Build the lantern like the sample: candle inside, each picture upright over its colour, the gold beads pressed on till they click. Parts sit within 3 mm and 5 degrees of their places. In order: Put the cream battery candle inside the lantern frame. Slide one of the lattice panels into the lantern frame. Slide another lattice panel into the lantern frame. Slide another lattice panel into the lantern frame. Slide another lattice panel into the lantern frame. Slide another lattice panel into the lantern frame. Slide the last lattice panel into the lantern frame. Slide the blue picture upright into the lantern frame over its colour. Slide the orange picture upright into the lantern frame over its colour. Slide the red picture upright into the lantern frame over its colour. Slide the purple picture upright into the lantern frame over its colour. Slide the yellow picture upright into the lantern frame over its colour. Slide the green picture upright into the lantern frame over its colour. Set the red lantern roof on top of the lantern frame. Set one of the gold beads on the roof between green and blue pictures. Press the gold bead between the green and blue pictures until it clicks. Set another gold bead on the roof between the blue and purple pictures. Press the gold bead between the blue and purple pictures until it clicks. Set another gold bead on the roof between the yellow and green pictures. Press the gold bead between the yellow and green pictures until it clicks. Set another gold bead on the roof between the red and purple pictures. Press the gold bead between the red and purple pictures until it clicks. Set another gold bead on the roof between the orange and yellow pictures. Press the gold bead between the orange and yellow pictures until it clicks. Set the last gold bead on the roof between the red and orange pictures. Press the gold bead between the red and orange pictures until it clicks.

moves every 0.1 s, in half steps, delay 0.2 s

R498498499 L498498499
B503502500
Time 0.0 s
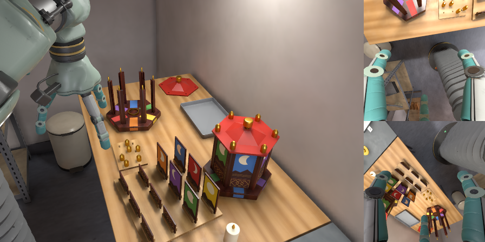C536 R450590365500600500429500571142t500418647i571541647m429541647e450530295 L399605456500600500571500429142t500582647i571459647m429459647e333559476

B511508499
B521516498
B532523497
L497504514 B540529497
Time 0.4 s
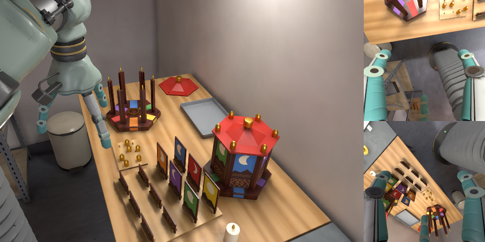C536 R452590370500600501430499571142t500418647i571541647m429541647e451530300 L401605461500600501570501429142t500582647i571459647m429459647e334559482

B547534497
B550537496
B551537496
R495496492 B548536496
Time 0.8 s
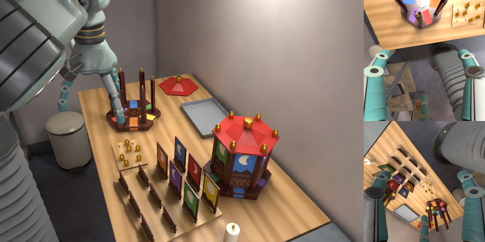C536 R456590396500600500430500572142t500418647i571541647m429541647e454530322 L406606487500600500570500428142t500582647i571459647m429459647e339559504

B544533497
B537528497
B529521498
B519513498
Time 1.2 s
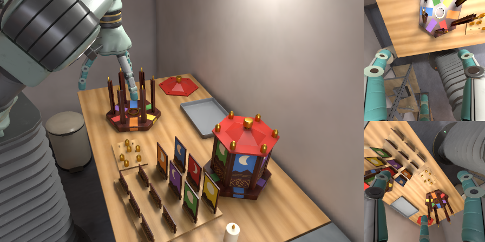C536 R459590414500600500431500572142t500418647i571541647m429541647e457530342 L410606506500600500569500428142t500582647i571459647m429459647e344558527

hold
hold
hold
hold
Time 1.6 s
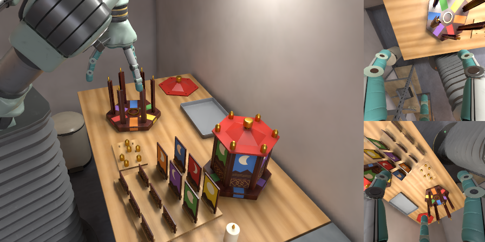C536 R460590419500600500431500573142t500418647i571541647m429541647e458531347 L411606511500600500569500427142t500582647i571459647m429459647e345558533

hold
hold
hold
hold
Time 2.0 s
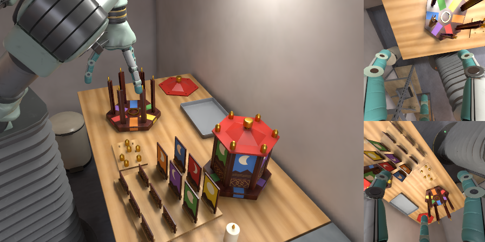C536 R460590419500600500431500573142t500418647i571541647m429541647e458530348 L411606511500600500569500427142t500582647i571459647m429459647e346559533

hold
hold
hold
hold
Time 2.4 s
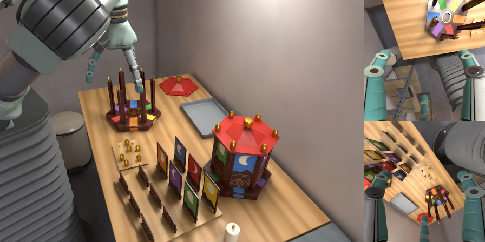C536 R460590419500600500431500573142t500418647i571541647m429541647e458530348 L411605510500600500569500427142t500582647i571459647m429459647e346558533

hold
R506504494500494500500t500508500i493496500m507496500 L487500506t500492500i493504500m507504500
R517510483500488500500t500512500i490494500m510494500 L474500512t500488500i489506500m511506500
R534520465500478500500t500511500i490494500m510494500 L451502525t500489500i490506500m510506500
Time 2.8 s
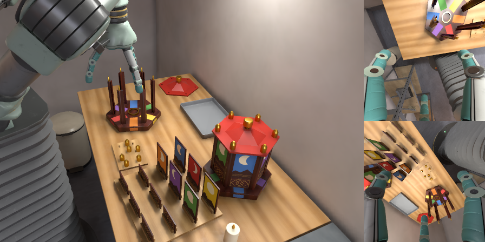C536 R461590418500600500430500572140t500422647i567539647m433539647e458531348 L411606511500600500569500427140t500578647i567461647m433461647e345559533

R549530452500470500500t500509499i491495499m509495499 L431504539t500491500i491505500m509505500
R561538443500462500500t500506500i491495500m509495500 L416508548t500494500i490506500m510506500
R566542441501460498500t500505500i491495500m509495500 L416508550t500495500i490506500m510506500
R569542440501458498500t500505500i490494500m510494500e516550457 L429506542t500495500i491505500m509506500
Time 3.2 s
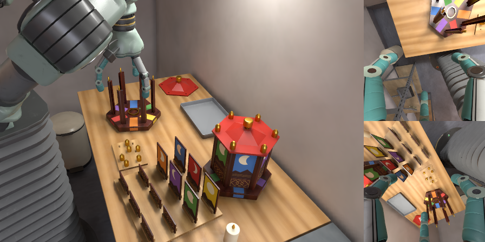C536 R469596411499600500419499559113t500434647i555532647m445532647e460536342 L400607517500600500569500427113t500566647i555468647m445468647e335560536

R569542440501458498500t500507500i490494500m510494500e513550458 L449504530t500493500i490506500m510506500
R571542439498458499500t500508500i490494500m510494500e512548462 L469502514t500492500i490506500m510506500
R571544439498458499500t500508500i490494500m510494500 L485500505t500492500i490506500m510505500
R571544439498458499500t500508500i490494500m510494500 Lt500492500i490506500m510506500
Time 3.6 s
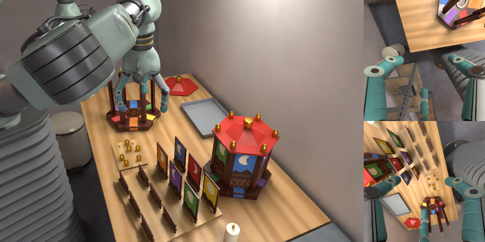C536 R481603401499600500408499538091t500442647i544525647m456525647e462544334 L392608522500600500569500427090t500558647i544475647m456475647e325561538

R569542438501458498500t500508500i490494500m510494500 Lt500492500i490506500m510506500
R569542440501458498500t500509500i490494500m510494500 Lt500491500i489506500m511506500
R567540439501458498500t500510500i495498500m505497500 Lt500491500i489506500m511506500
R569542440499458497500t500512500i495498500m505498500 Lt500489500i495503500m505503500
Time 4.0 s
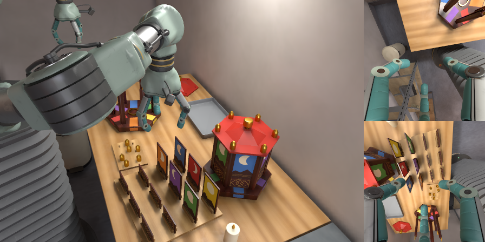C536 R493610392499600501401499516066t500452647i533519647m467519647e463551328 L392608522500600500569500427066t500548647i532481647m468482647e325561538

R569542440499458497500t500512500 Lt500488500i495503500m505503500
R569542440499458497500t500504499i492495498m508495498 Lt500487500
R569542440500458500500t500515495i478487491m522487491e509532493 Lt500496499i493504498m507504498
R569542438500458500500t500504499i495497499m505497499 Lt500485495i479512491m521512491
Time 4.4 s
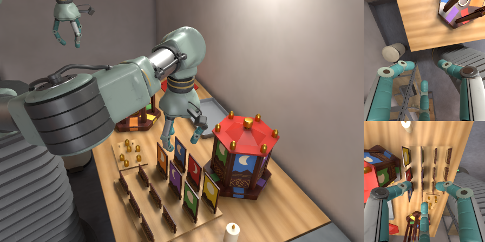C536 R503617383500600500400500495053t500463647i529517647m471517647e463556324 L392608522500600500569500427049t500536647i527485647m473485647e325561538

R567542437500458500500t500501501i506503502m494503502 Lt500495498i496503498m504502498
R567542439499456497500 Lt500498501i505497502m495497502
R567540439499456497500
R567540439499458497500
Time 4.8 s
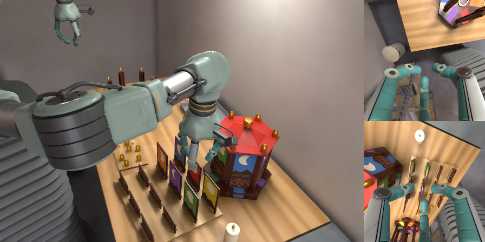C536 R516625372499600501405500468049t500466646i527516647m473516647e464561323 L392608522500600500569500427035t500529646i521488645m479488645e325561538

R569540440501458498500
R569542440501458498500
R568542442501458498500
R563546444499460497500
